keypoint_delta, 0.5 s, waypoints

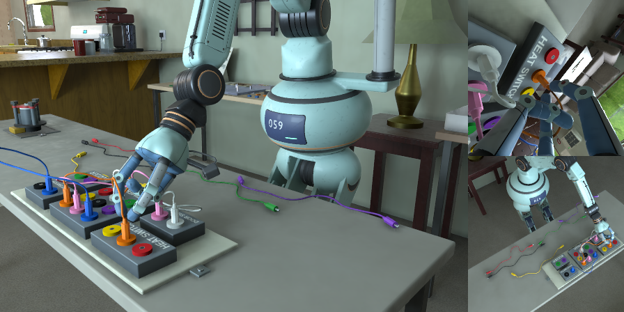R -168 278 624, -41 74 -53, -48 -67 -57, 24, tips 0 29 102, 13 8 146, -13 8 147. Base. Camera 1068, 0 28 96, 100 1 0

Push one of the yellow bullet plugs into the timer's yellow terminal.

R525424581545520522527544534t500500500i500500500m500500500 B500500500
